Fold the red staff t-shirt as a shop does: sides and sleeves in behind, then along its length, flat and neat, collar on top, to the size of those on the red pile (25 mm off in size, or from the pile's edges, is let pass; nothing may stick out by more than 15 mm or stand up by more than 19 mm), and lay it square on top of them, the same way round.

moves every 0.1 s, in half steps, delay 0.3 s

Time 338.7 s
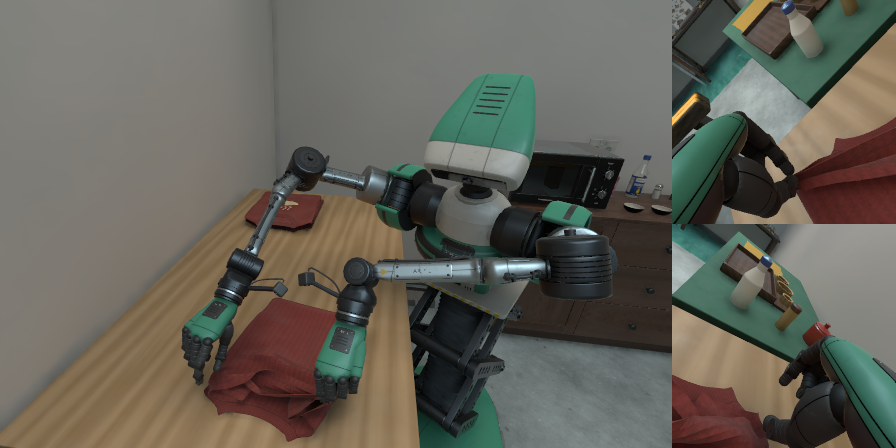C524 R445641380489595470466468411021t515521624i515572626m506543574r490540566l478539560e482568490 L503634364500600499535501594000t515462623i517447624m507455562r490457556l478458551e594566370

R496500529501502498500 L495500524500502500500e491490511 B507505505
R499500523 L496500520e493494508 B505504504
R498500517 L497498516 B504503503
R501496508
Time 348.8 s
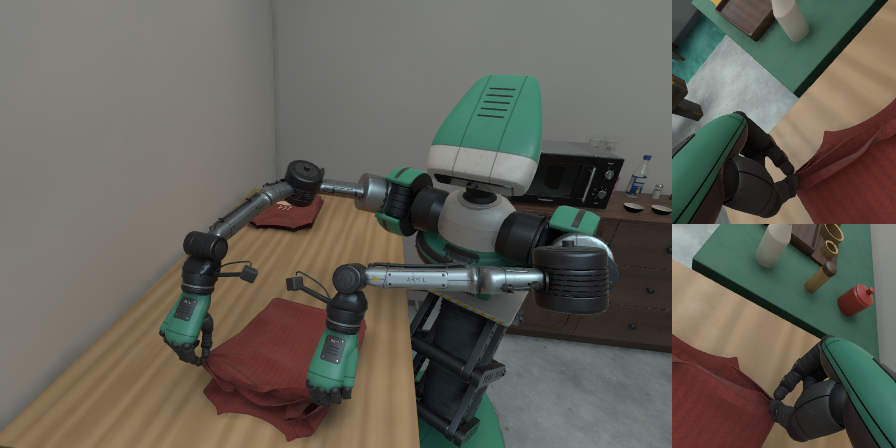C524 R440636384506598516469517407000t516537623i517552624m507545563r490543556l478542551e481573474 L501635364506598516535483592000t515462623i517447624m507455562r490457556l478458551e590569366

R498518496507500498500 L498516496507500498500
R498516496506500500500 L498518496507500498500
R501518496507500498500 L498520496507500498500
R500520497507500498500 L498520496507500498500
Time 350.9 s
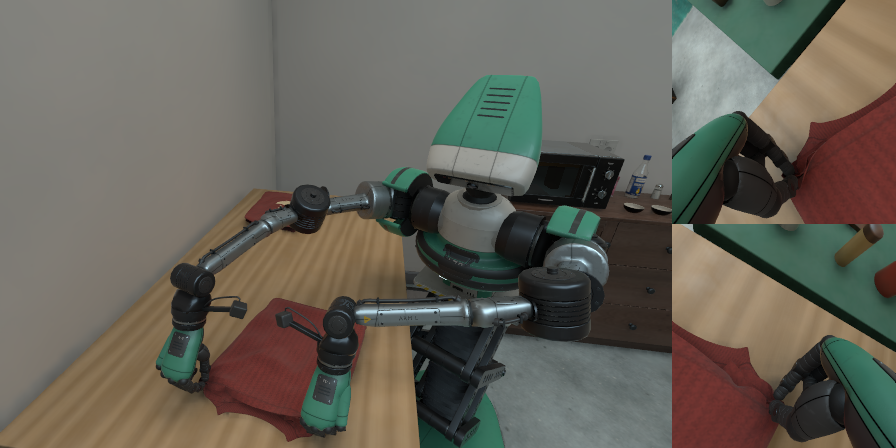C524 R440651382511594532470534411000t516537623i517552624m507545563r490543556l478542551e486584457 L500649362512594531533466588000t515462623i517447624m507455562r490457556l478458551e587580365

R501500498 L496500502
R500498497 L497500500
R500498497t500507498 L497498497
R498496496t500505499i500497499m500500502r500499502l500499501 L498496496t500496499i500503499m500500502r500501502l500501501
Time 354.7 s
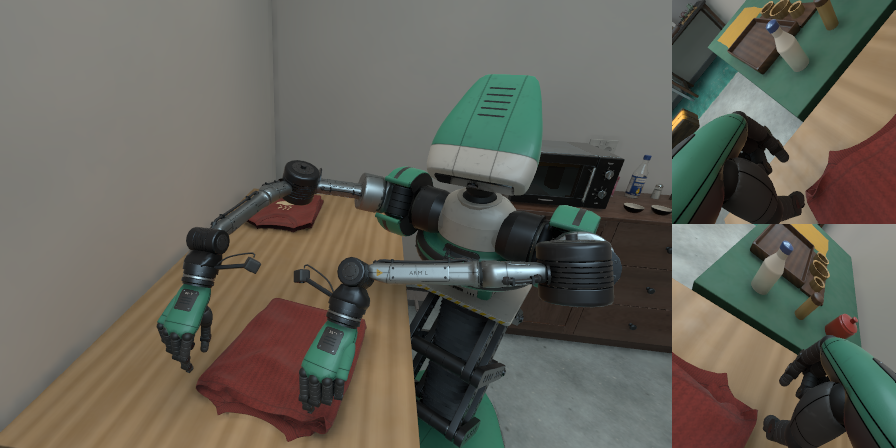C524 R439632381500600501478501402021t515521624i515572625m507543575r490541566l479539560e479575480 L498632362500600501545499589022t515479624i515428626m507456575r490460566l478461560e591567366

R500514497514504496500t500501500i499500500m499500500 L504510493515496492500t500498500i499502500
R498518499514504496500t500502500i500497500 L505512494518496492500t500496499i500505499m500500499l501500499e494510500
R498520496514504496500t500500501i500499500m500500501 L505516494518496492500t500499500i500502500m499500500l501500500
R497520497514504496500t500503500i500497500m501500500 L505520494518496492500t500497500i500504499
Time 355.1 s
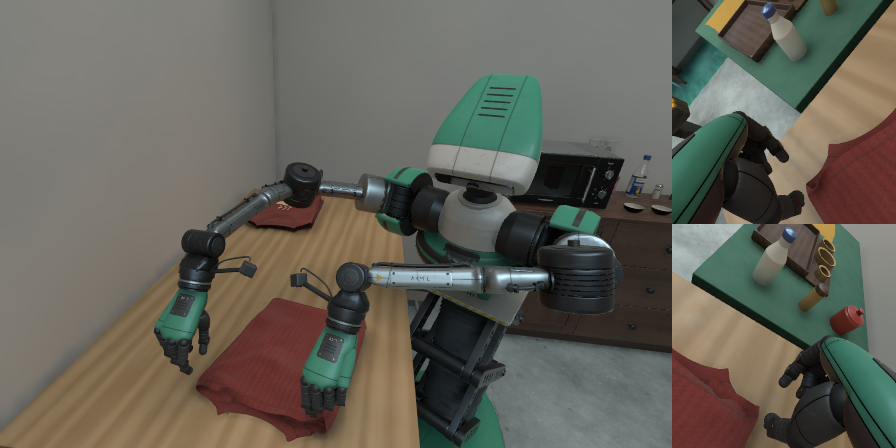C524 R439634380502600508475508403018t515524624i515570625m506543574r490541566l479539559e480575475 L499633361504599510543489590020t515478624i515429626m507456575r490460566l478461560e592569365

R500524497515504498500t500501500i500499500 L504524495518496492500t500500501i499500500
R498526499514504496500 L505526497518496492500t500498500i500504500
R498526499513504498500t500501500i500499500m499500500 L504526498517496493500t500499500i500500501
R498526499511504496500t499500500i499500500 L501526498515496495500
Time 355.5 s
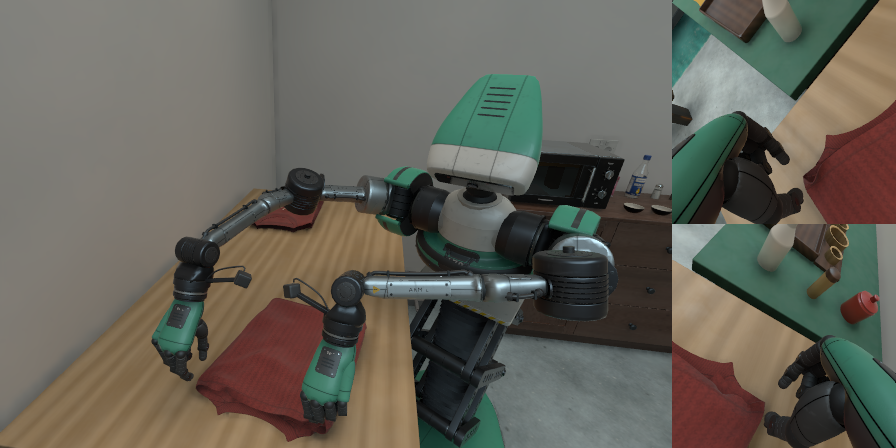C524 R438638380506598518473519406016t515525625i515568625m506543574r490541566l479539560e482577468 L500637360510597523539475589016t515475624i515432625m506456574r490460566l479461560e590572365

R500526497510502498500i500499500 L501526498515496495500i500499500
R501528498507502498500 L501530498512498495500
R502528501507502498500 L503534500510498495500i500501499
R500524503 L502532501508498497500
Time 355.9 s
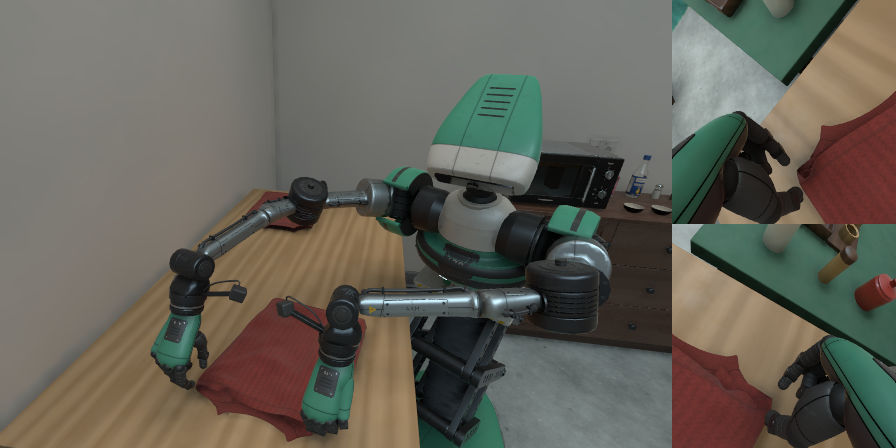C524 R438644381509596527471528409014t515527624i515567625m506543574r490541566l479539560e485581460 L501642360514593534535463586014t515474624i515433626m506457574r490460566l479461560e589577365

R500522500504502498500 L502528501507498498500
R500512500 L502518501
hold
L500500500500500500500
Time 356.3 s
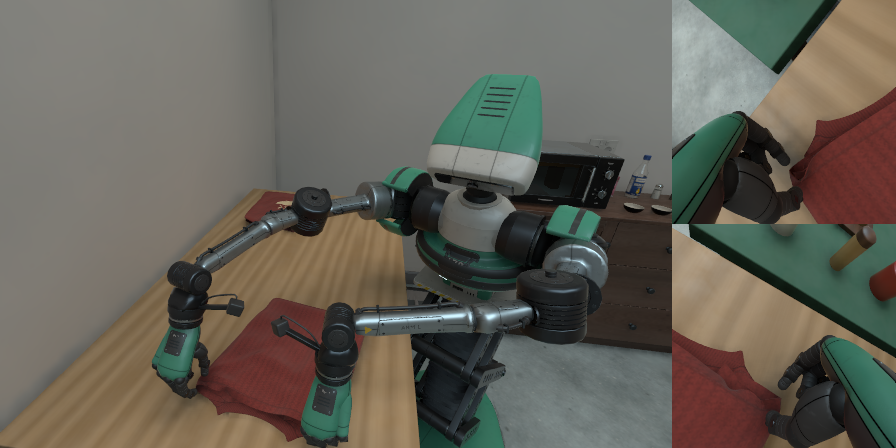C524 R439650381511594531470533410014t515526624i516567625m506543574r490541566l479539560e488585455 L501649360516589542532455583014t515474624i516433625m506456574r490460566l479461560e587582366

R499498502t500502500i499498500 Lt500498500i499501500
Rt501503499i500497499 Lt500497500i500501500
Rt501507498i501493498m500500498r500500498l500500498 Lt500493499i500506499m500500498r500500498l500499498
Rt501500500i500499500m500500501r500499500l499500500 Lt500499500i500499500m501500500r500500501l500499500
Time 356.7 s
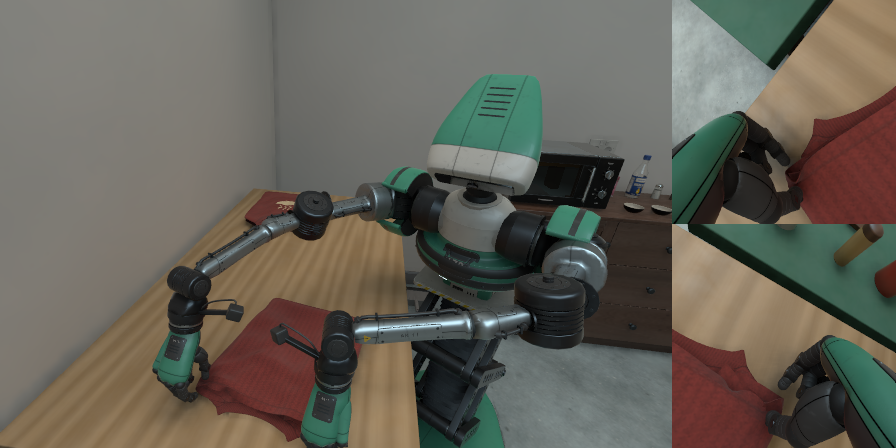C524 R439652381511594532470534411014t515526624i516567625m506543574r490541566l479539560e488587454 L501651360516588544531453583014t515474624i516434625m506456574r490460566l479461560e586584366

Rt500503500i500497500m500501500r500500499l500500499 Lt500496499i500503499m500500499r500500499
Rt500505499i500494499m500500498r500500498l500501498 L502498501t500502501i500499501m500500501r500500501l500500501
Rt500509498i501490497r500500497 Lt500498500i500503500
Rt499497501i499503501m500500501r500500501l500500501 Lt501494499i501506499m500500498r500500498l500500498
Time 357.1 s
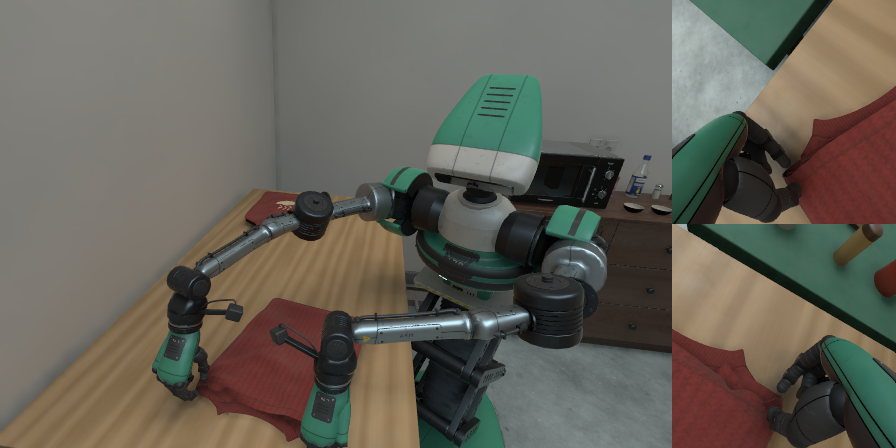C524 R438652381511594532470534411007t515531623i516562624m506543573r490540565l479539558e489587453 L501651360517588544531453583008t515469624i516437625m506456573r490460565l479460559e586584366

Rt500494502i499507502l500500502 Lt500502500i500499500m500500501r500500501l500501500
Rt500496502i499505502 Lt500499500i499500500m500500501r500500501
Rt501504499i501496499m500500499r500501500 Lt500497499i500502499m500500501r500500501l501500500
Rt500501500i500499500m500500501r500500501l500500501 Lt501491498i501509498m500500497r500500497l501500497
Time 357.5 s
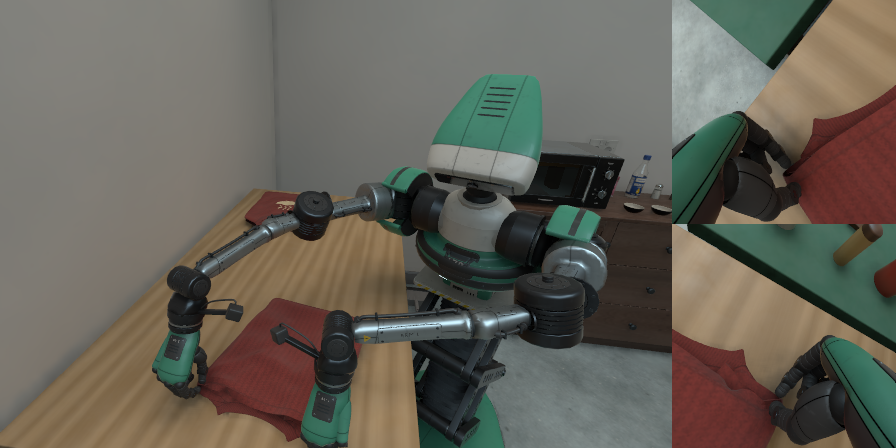C524 R438652381511594532470534411000t515536622i516557623m506543571r490540563l479540557e489587453 L502651360517588544531453583006t515468624i516438625m506457574r490460565l479460559e586584366

Ri500501500m500500501 Lt501490497i502509497
Rt499499500i499502500m500500501 Lt499503502i499498502m500500501r500500501l500500501
Rt500505499i500496499m500500499r500500499l501500499 Lt499503501i499496501m500500502r500500502
Rt500501500i499500500m500500499r499500500l501500500 Lt500498500i500501500m500500499r500499500l500499500
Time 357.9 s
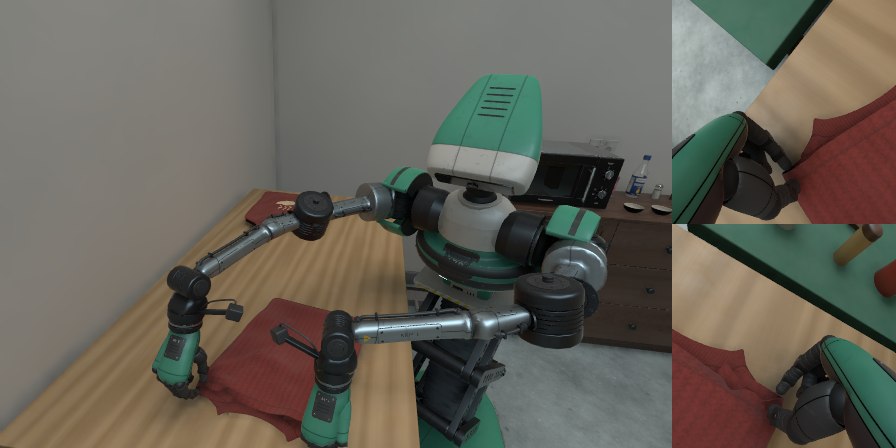C524 R438652381511594532470534411003t516533624i516560625m506543573r490541565l478540559e489587453 L502651360516588544531453583000t516464623i516441624m506457573r490460565l479461558e586584366

Rt500503499i500497499r500500499l500500499 Lt500491497i501508497m500500497r500500497l501500497
Rt501506498i501494498m500500497r500500497l500500497 Lt501493498i501506498l501500497
Rt501509497i501491497 Lt500496499i500503499m500500497r500500497l501500498
Rt501507498i501493498m500500497r500500497 Lt500497499i500501500m500500497r500500497l500500498
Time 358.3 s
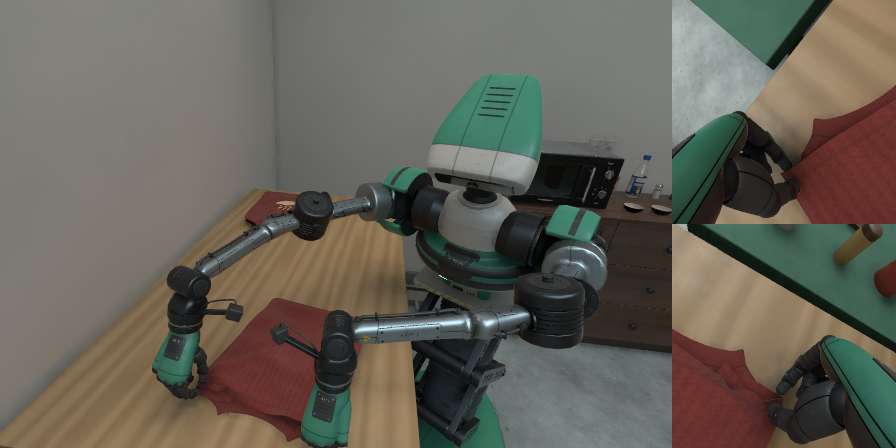C524 R438652381511594532470534411002t515535623i516560624m506543573r490540566l479539559e489587453 L501651360517588544531453583000t515464623i516441624m506457573r490460565l479461559e586584366

Rm500500497r500500497l501501498 Lt500498500m500500497l500500498
R500500503m500500497l501501498 Lt500495498i500504499m500500497r500500497l500500498
Rt500504499m500500497r500500497l501501498 Lt501494498i501505498m500500497l500499498
Rt500505499m500500497r500500497l500500498 Lt501493498i501506498m500500497r500499497
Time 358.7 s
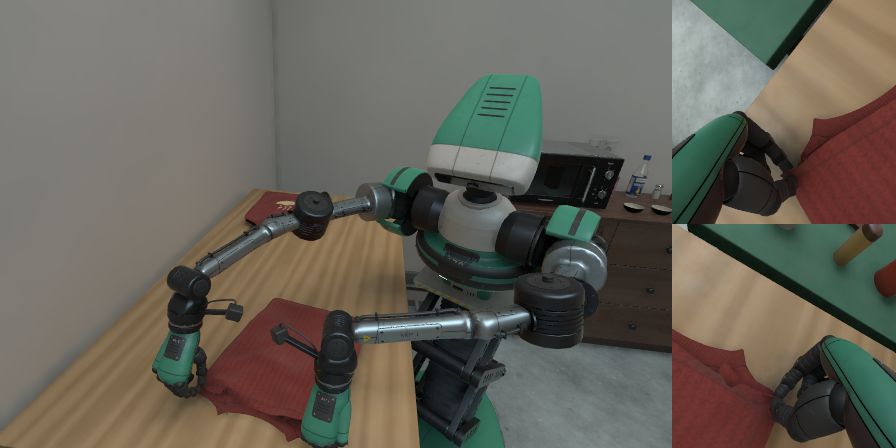C524 R438652381511594532470534411000t516539622i517554623m506543571r490540563l479540556e489587453 L501651360517588544531453583000t516461623i516444623m506456569r490460561l479461555e586584366

Rm500500497l500500498 Lm500500497l500499498
Ri501496499m500500497r500501497l500500498 Lm500499498
Rm500500497l500501498 L502498501m500499498r500499499l500499499
R502498501i501495499m500501498
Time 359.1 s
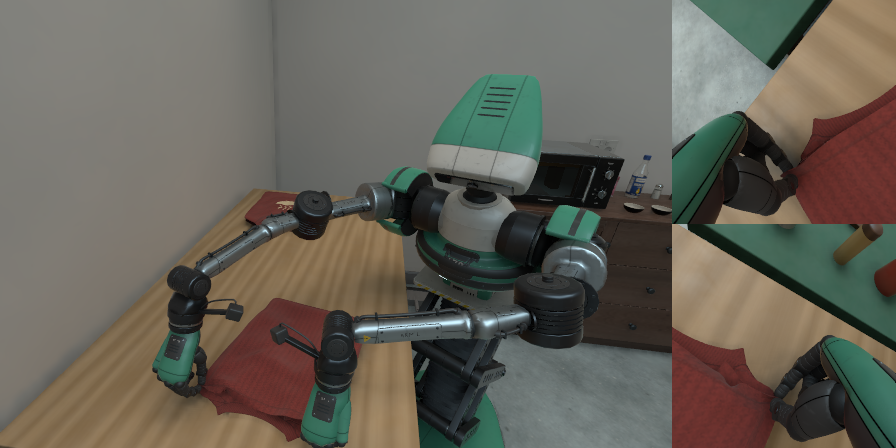C524 R438652381511594532470534411000t516540622i517554623m506544567r490540560l479541554e488587454 L501651360517588544531453583000t516460623i516445623m507456566r490460558l479460553e586584366

Rt500505498r499501499 Lr499499499
Rt500506498i500495498m500501499 Lr499499499
Ri500494498r500502499
L500500500r500499499
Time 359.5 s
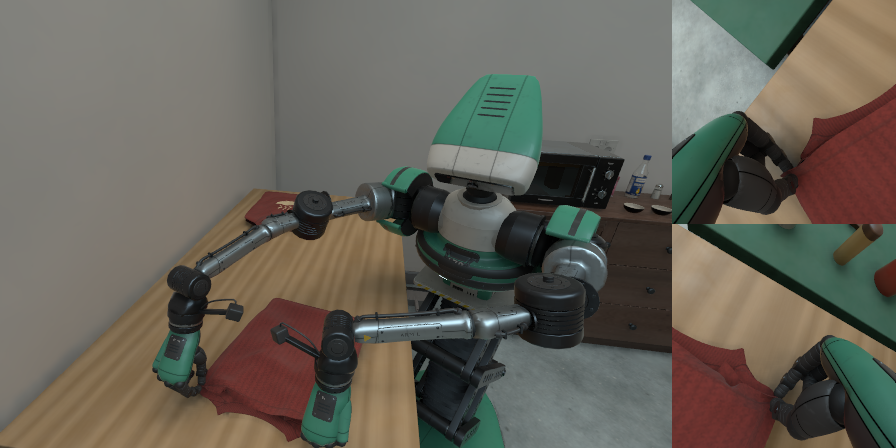C524 R438652381511594532470534411000t516540623i517555624m506544564r490541557l478541552e488586454 L502651360516588544531453583000t516460623i516445624m507455563r490458557l478459551e587584365

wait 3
R502490504499500502500r499500500 L502490507497500500500
R505480510495498503500e479466540 L504482511493500502500
R505472515492500503500 L505472515489500504500e512468495
R508470521490500502500 L507470517488500505500
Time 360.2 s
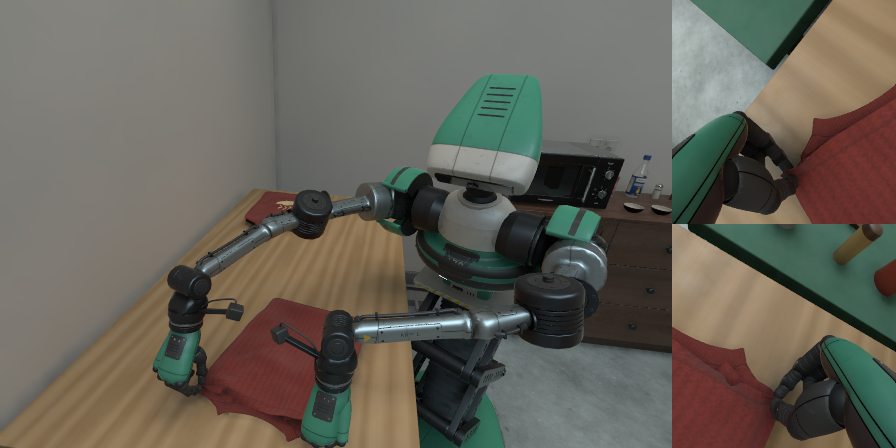C524 R438652381511594532470534411000t516539623i517554624m506545563r490543556l478541551e488586454 L502651360516588544531453583000t516460623i516445624m507455563r490457556l478459551e586584366

R508466521490500502500 L507466519488500505500
R509466524490498502500 L509468524488500505500
R510466525489498504500 L509464526485502505500
R512464529489500504500 L510464528483502507500
